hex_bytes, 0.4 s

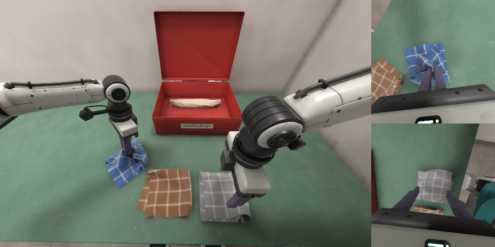R 124 396 137, 0 100 0, -2 0 -100, 90. L -230 442 278, -16 98 -15, -66 1 75, 10. Base. Head 0 46. Camera 1279, 0 72 70, 100 0 0

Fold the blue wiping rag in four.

8008008008008008004BE82783A863804678802F4C800800800800800
